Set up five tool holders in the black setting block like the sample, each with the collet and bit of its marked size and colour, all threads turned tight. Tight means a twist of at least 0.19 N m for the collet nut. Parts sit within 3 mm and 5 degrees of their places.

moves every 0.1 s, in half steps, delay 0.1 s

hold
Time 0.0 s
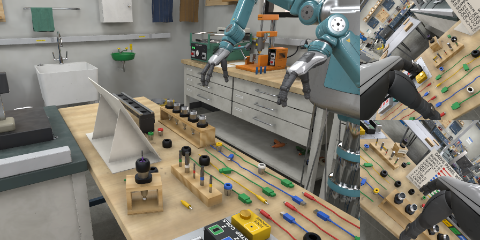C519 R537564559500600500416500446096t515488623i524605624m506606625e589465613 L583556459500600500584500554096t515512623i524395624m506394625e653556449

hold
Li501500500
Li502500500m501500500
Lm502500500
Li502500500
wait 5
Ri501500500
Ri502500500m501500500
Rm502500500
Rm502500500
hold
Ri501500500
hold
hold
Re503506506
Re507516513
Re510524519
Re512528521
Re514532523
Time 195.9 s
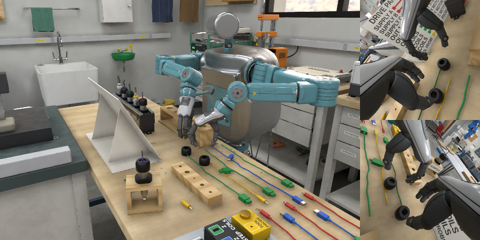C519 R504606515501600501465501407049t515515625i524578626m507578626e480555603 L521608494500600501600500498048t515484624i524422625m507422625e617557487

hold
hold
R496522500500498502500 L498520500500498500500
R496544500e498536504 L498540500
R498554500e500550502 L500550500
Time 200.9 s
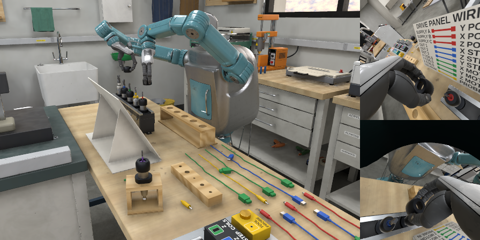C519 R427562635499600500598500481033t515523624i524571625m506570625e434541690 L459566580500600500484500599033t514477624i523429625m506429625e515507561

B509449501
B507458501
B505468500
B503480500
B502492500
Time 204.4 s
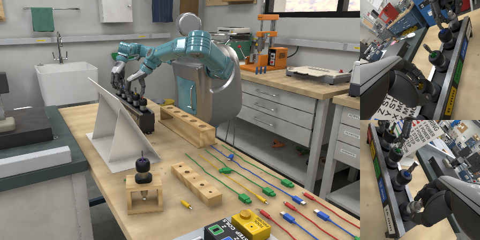C519 R412591655500600500451500413027t515526624i524567626m506568626e426552749 L444590599500600500598500483033t515477624i523429625m506429625e517525544

R500498498500582502500 L498502500500580500500
R500500500500582502500 L498502500500582498500e486584477
R500502498500586500500 L498504500500586498500
R500500498500594498500e471472407 L498504500502594498500
R500500498500600498500e478458399 L500504500500602498500
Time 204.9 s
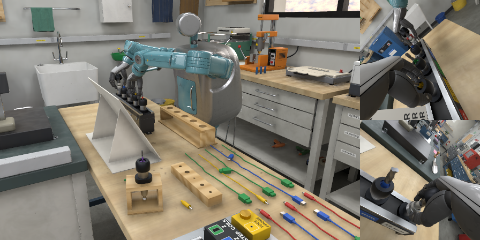C519 R413591655500600499402500482026t515526624i524567626m506567625e419545731 L444590599500600500551500414033t516477624i524429625m506430625e514544539

R502500498502604500500e491432393 L500502500500606498500
R500502498502608500500e508414398 L498502500500608498500
R500500498502608500500e524408402 L500502500500608500500
R500500498502608500500e535412411 L500502500500608500500
R500498498500584500500e533436435 L500502502498586498500
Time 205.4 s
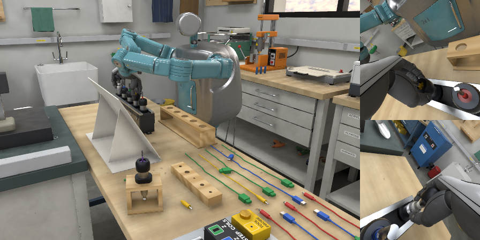C519 R413591655500600500423500564026t515526624i524567626m506567625e420530710 L444590599499600501467500406033t516477624i524428625m506429626e499550548

R500498498500542500500 L500502502498544498500
R500498500500512500500
L500502500
hold
Rt500494500i500506499m500506500
Rt500489500i500512499m500512500 Lt499477493
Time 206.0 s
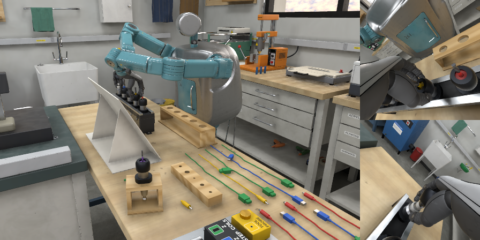C519 R413591655500600500445500583026t515526624i524567626m506567625e424521702 L444590599499600501441500419033t516477624i524428625m506429626e491550557

Rt500484500i500517500m500516500
Rt500486500i500514500m500514500
hold
hold
Ri500501500
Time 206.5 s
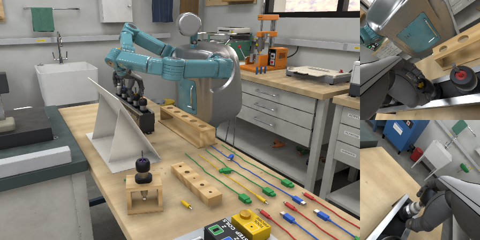C519 R413591655500600500444500583062t515509624i524585625m506586625e424521702 L444590599499600501441500419033t515476624i524428625m506429626e491550557

hold
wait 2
R498496500e506488503
R496486502e510482501
R496472502e516474504
R496462504e518472504
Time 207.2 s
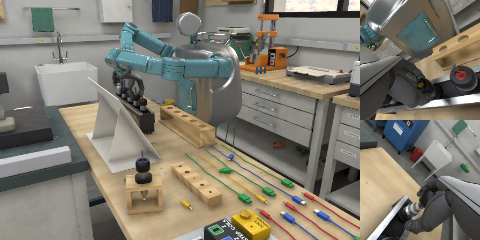C519 R412589655500600500444500583064t515508624i524586625m506586625e426518702 L444590599499600501441500419033t515476624i524428625m506429626e491550557

R496458504e521466508
R496458502e524464504
R498464500e522470502
R500474500
R500484500
